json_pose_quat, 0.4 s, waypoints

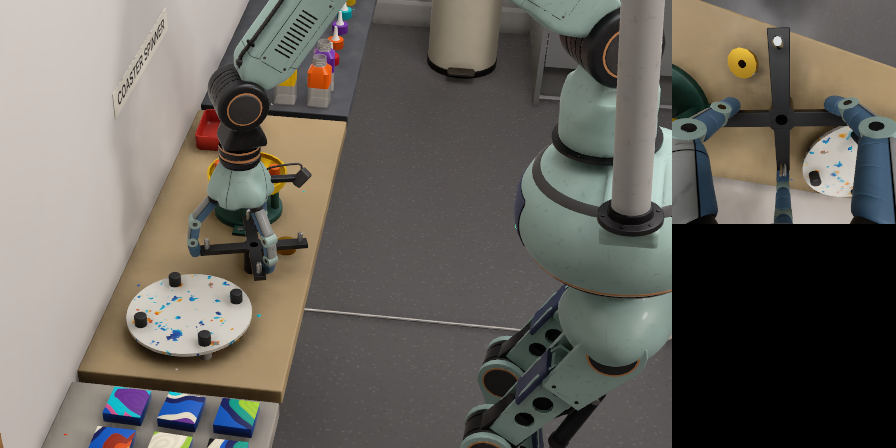R 455 276 848, 0 1 -100, 9 100 1, 112, tips 0 -63 148, 54 27 147, -60 33 147. Base. Camera -41 1542 1840, 22 -79 -57, -96 -28 2
{"arm": {"position": [0.455, 0.276, 0.848], "rotation": [0.001, 0.045, 0.999, 0.004], "gripper": 0.112, "thumb": [0.000, -0.063, 0.148], "index": [0.054, 0.027, 0.147], "middle": [-0.060, 0.033, 0.147]}, "base": [0.000, 0.000, 0.000]}

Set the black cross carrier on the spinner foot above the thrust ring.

{"arm": {"position": [0.465, 0.251, 0.917], "rotation": [0.002, 0.045, 0.999, 0.004], "gripper": 0.097, "thumb": [0.000, -0.055, 0.148], "index": [0.038, 0.026, 0.147], "middle": [-0.040, 0.024, 0.148]}}
